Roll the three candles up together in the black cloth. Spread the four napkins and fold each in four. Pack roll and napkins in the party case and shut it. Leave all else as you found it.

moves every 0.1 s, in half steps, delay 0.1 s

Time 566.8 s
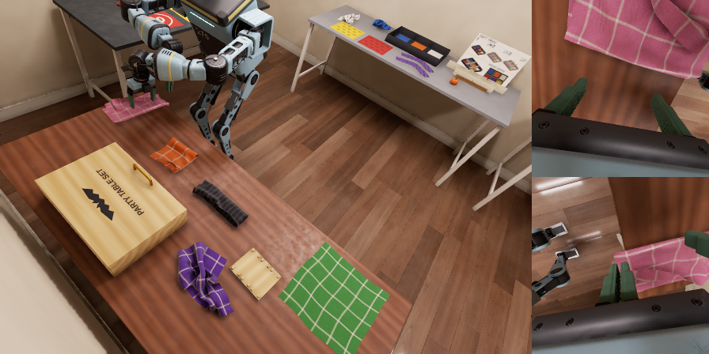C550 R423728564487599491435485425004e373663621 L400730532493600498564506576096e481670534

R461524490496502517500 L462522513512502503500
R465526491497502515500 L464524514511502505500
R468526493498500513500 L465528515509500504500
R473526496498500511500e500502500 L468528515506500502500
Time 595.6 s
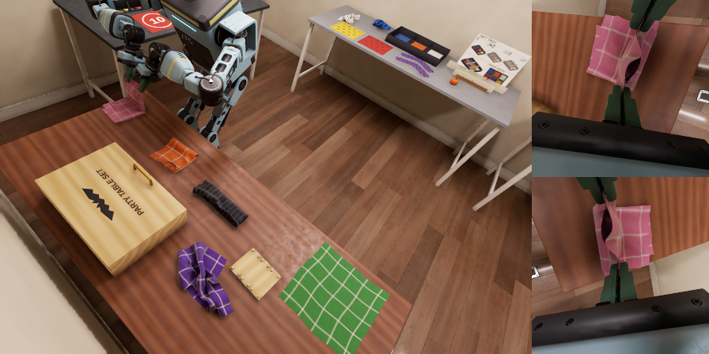C550 R378722560488588454441456432002e328676638 L396721545456588482559543569002e481679508

hold
hold
hold
R497502498501500498500 L498502499501500498500
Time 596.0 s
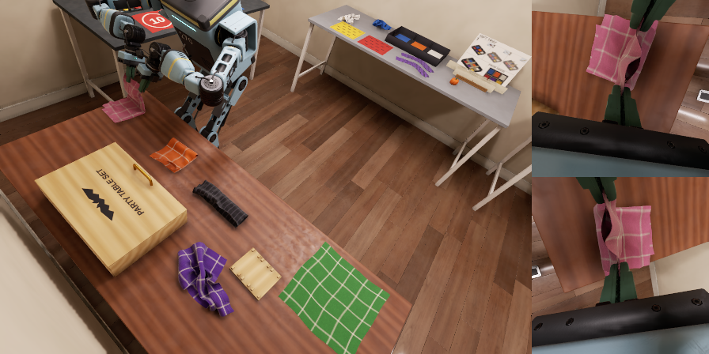C550 R378722560488588454441456432002e328676638 L396721545456588482559543569002e481679508

R496502495504500498500 L496502495504500498500
R494504491506500495500 L493504493506500495500
R492506487508500491500 L491506489510500492500
R486508485511500491500 L486508485511500491500
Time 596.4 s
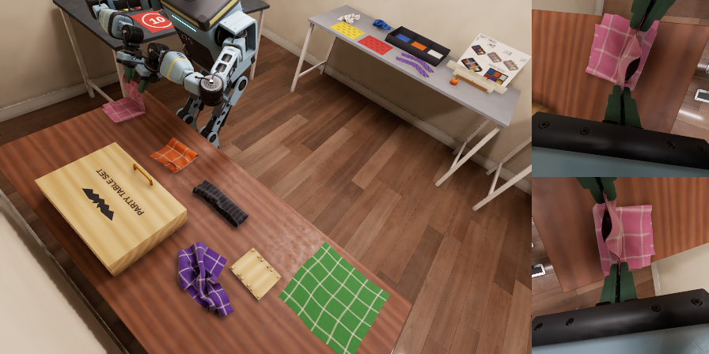C550 R377722559490589456441459431002e328675638 L395722544458589484559540570002e481679508

R484510484512500489500 L485510483512500489500
R484510482513500487500 L484510482513500487500
R484510482515500488500 L484510482515500488500
R485510480515500488500 L484508482514500490500
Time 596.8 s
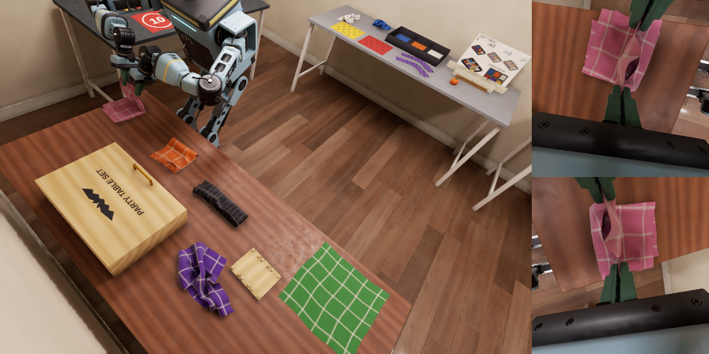C550 R374724555499594466437473427002e329676636 L392724540467594494563527573002e478679508

R485510480512500489500 L486510481512500489500
R485510483512500489500 L486510481513500487500
R484510484515500488500 L484510482513498487500
R485512483515500488500 L484512482512498489500
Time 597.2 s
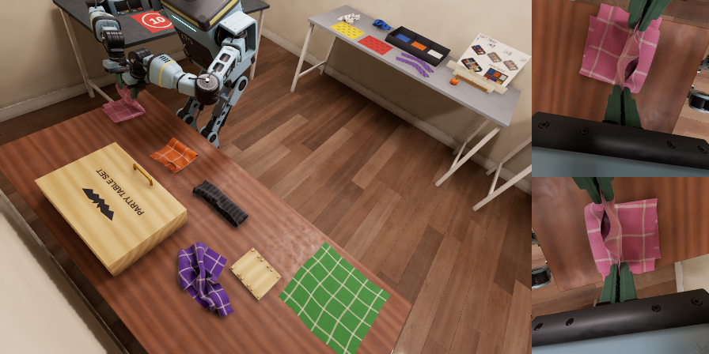C550 R371727551507597476436486424002e331676632 L388727536475597504564514575002e474679510

R485514483512500489500 L485514483511500491500
R487516484511500491500 L487516484511500491500
R486518485510500492500 L488516485511500491500
R486518485510500492500 L488518485511500491500
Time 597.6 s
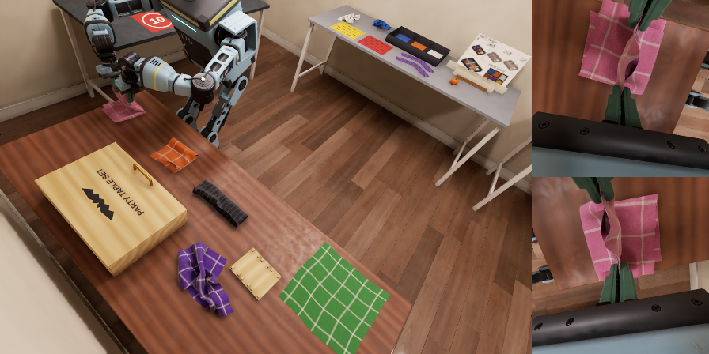C550 R368730547515598486436499424002e334678628 L385730532483598512565502576002e470680511

R486518485510502492500 L487520484508500491500
R487518484510502492500 L486520485508500491500
R487520484510500492500 L487518487510500492500
R488520485510500492500 L488518485510500492500
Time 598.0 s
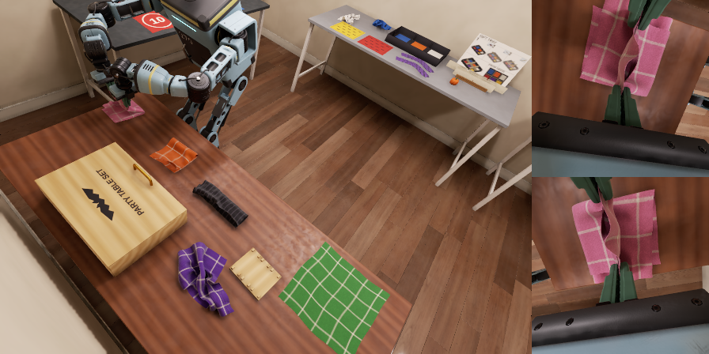C550 R365733544520598492435508424002e336679624 L383733529489598519564493576002e466681513

R487518487508500491500 L488518485510500492500
R487516487507500493500 L487516487508500491500
R491512489506500495500 L488514489507500493500
R493508493505500496500 L493508493
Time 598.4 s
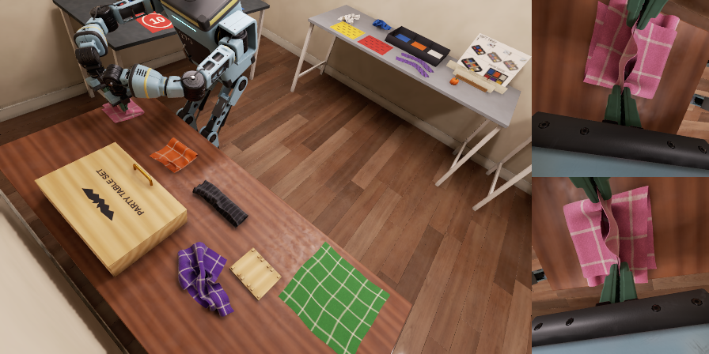C550 R363737541527596499436517425002e340681619 L380737526495596526564483575002e460683517

R495506497504500498500 L499506494501500498500
R499502497 L499502497501500498500
hold
hold
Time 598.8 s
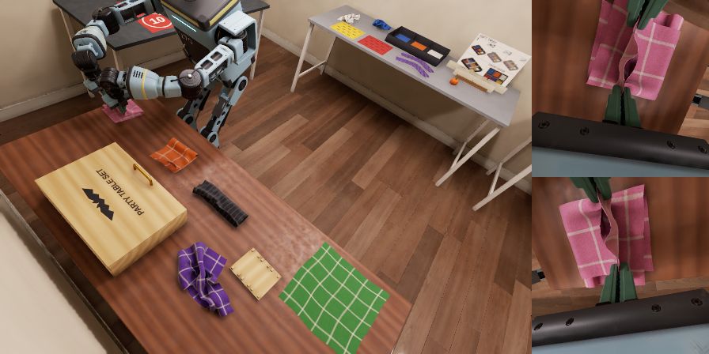C550 R362739540529596502437521425002e343681616 L379739525497596529563479575002e457683518

hold
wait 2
L501500498
hold
hold
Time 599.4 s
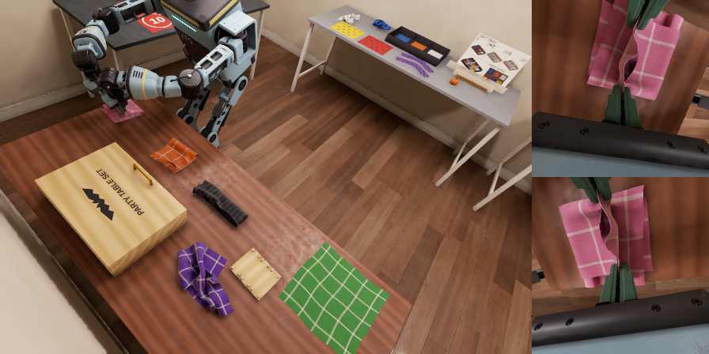C550 R362739540529596502437520425002e343681616 L380739525497596529563479575002e458683518

hold
R500502500501500498500 L500502500501500498500
R499504497502500497500 L498504499
R498506496504500498500 L495508497504500498500
R496508495505500496500 L495510494505500496500
